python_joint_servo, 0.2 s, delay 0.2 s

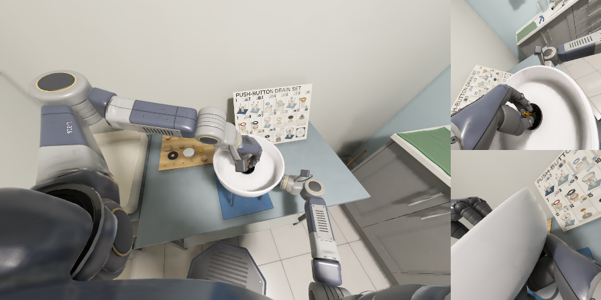R joints 59 10 -63 86 92 -74 -2, 403 5 138, -42 90 -14, 91 42 0, 14, tips 15 28 124, 15 67 125, 7 46 63, -10 43 56, -22 42 51. L joints 36 99 -95 117 75 -50 36, 401 11 219, 0 1 -100, -61 79 1, 5, tips 16 -36 124, 24 -57 125, 6 -55 125, -10 -41 61, -21 -40 55. Torso joints 626. Base. Head 13 52. Camera 107 19 661, 60 14 -79, 23 -97 0
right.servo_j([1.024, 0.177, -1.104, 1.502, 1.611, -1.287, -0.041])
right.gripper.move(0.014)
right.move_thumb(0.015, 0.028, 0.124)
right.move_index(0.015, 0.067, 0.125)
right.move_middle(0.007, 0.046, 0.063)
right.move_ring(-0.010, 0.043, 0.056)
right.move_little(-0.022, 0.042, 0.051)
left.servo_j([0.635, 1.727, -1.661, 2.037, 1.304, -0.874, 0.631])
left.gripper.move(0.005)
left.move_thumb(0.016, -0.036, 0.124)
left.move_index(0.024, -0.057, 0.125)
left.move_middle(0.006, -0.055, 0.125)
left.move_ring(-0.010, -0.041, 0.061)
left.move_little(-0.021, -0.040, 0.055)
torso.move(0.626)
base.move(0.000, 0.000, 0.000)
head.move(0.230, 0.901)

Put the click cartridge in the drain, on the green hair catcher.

right.servo_j([1.023, 0.178, -1.104, 1.505, 1.609, -1.284, -0.037])
right.gripper.move(0.000)
right.move_thumb(0.018, 0.063, 0.109)
right.move_index(0.022, 0.031, 0.108)
right.move_middle(0.007, 0.045, 0.063)
right.move_little(-0.021, 0.042, 0.051)
left.servo_j([0.655, 1.630, -1.611, 1.833, 1.849, -0.904, -0.394])
left.gripper.move(0.000)
left.move_thumb(0.016, -0.040, 0.124)
left.move_index(0.024, -0.056, 0.125)
left.move_middle(0.006, -0.053, 0.124)
left.move_ring(-0.010, -0.041, 0.060)
left.move_little(-0.021, -0.041, 0.054)
torso.move(0.625)
